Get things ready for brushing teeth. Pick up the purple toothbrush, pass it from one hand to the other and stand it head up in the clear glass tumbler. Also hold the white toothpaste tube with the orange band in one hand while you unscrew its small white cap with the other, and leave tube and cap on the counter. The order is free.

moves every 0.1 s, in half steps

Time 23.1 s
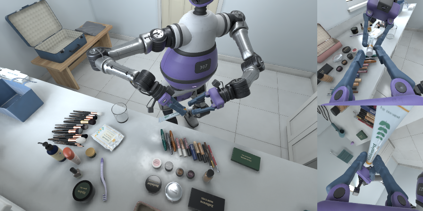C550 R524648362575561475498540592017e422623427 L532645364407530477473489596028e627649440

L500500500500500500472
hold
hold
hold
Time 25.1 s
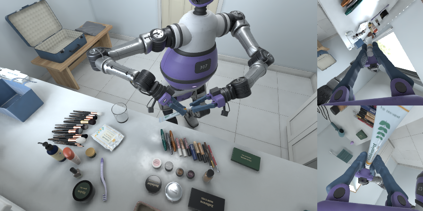C550 R524648362575561475498540592017e422623427 L533644364408530477515475404015e633640439

L504498502595468526500
L501498502593470525500
L500500500588472522500
L500502500554482514500
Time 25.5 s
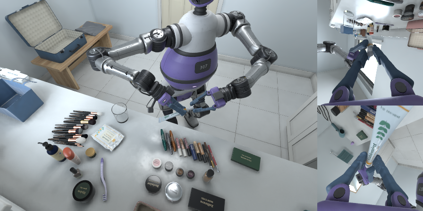C550 R524648362575561474498540592017e422623427 L533644364407530477535541416015e635637439

L502500499
L502500499503500500500
hold
hold
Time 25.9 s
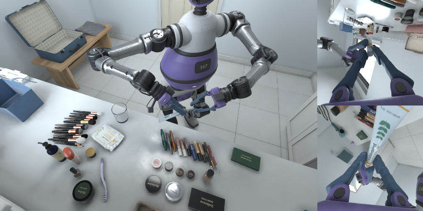C550 R524648362575561475498540592017e422623427 L533644364407530477535545418015e635636438

R497500500 L505498503
R490502498 L512496505
R482504494504504502500 L522492504
R471504491507508502500 L527490506
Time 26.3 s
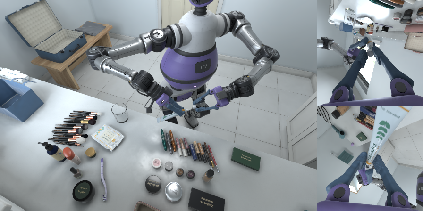C550 R522648361574562474500538592017e421623428 L537643365407530477535544418015e638636439

R460500487511514504500 L522492507
R451494487512518505500 L515496505496502498500
R447492485512518505500 L507498502478508493500
R446490483512518505500 L503498500455514488500
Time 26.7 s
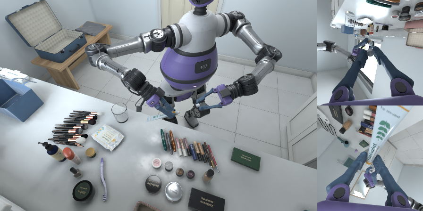C550 R511647358568567471511530595017e419621432 L540642366408530477533533411015e641635440

R445490482514520504500 L500500500433522484500
R445490482514520504500 L500500500416528480500
R446494481511520504500 L500500500408530477500
R448498476511520504500 L500502500407530475500
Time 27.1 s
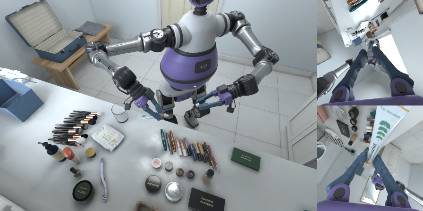C550 R500646354563571468523522595017e418619435 L540642366407530477516476404015e640640441

R455506470511520504500 L500500500408530477500
R461512465511520504500 L500500500407530478500
R465516459511522504500 L499500498407530478500
R465520456511522504500 L498500501407530475500
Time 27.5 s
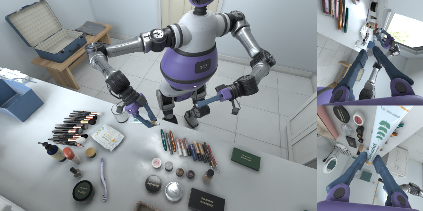C550 R489648345555576465540513591017e419620433 L540642366407530477484414451015e638644441

R465522456510522505500 L500500500407530475500
R465520456508522503500 L502500499409530478500
R466520458508522503500 L500500500425526481500
R466520458508522503500 L500502500444518485500
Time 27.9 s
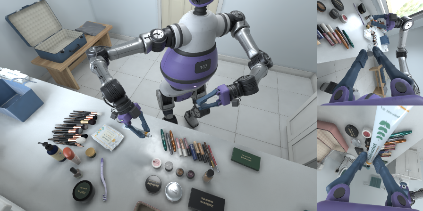C550 R482653336547580462554508584017e421622429 L540642366408530477466407514015e636646441

R468520457507522502500 L505506496467508484500
R465520456507522502500 L512512490486500481500
R465522456507522502500 L524522482493494474500
R465520456507522502500 L533532477495492467500e509468495
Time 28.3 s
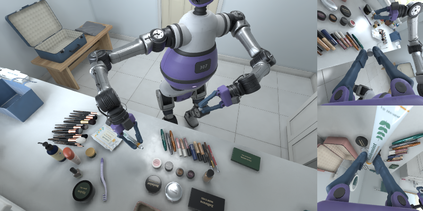C550 R474658326540583460567504574017e424625423 L543646363414543472450417525015e638643441

R465520456507524502500 L539538472493492464500
R466520458507524502500 L542540469493494464500
R466520458505522503500e519506473 L546542468494494463500
R465520456504522502500e519504476 L545542469496494461500
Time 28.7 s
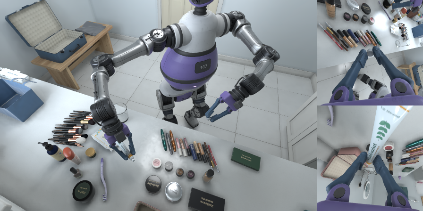C550 R467662318532585458578501563017e428627417 L552654357428561467431433526015e638635439

R465518456504524502500e520502474 L543540468494494463500
R465520456504524502500e525508471 L542540469494496463500
R466520455504524502500e528510471 L545540469497496463500
R466522458504524502500 L545540469498496462500
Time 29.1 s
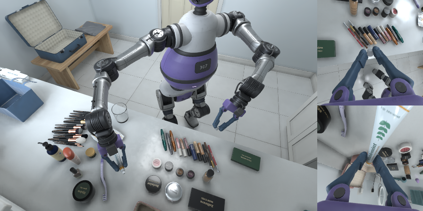C550 R459666308524587457588500548017e434629410 L562663350449577462414456525015e634629437

R467524459503524503500 L543540470498498462500
R471530464501522502500 L540544473498498462500
R479544473501520502500 L533552477498496462500
R486558483501514502500 L525560483500496463500
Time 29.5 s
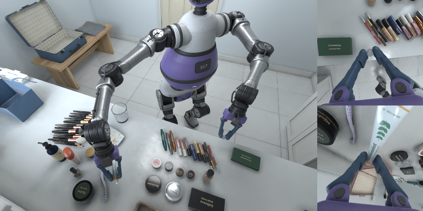C550 R453676300515588455595500531017e440631405 L571675343478589460404487524015e624626435

R492566491500508500500 L516566491501498470500
R497568497 L506568498500500479500
R501558502 L502558499499500487500
R500542503 L500542500
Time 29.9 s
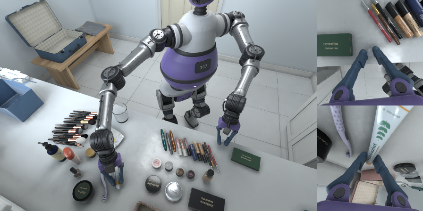C550 R452689299514588455596500529017e442636404 L573689343491591461403500523015e615630435

R498524501 L500526503
R500512500 L500512500
hold
R500500500500500500520 L500502500500500500517
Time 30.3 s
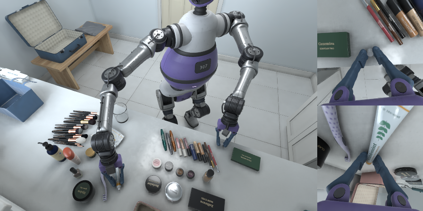C550 R452692299514588454596500529017e442637404 L573691343491591460403500523015e615632435

R500500500
hold
hold
hold
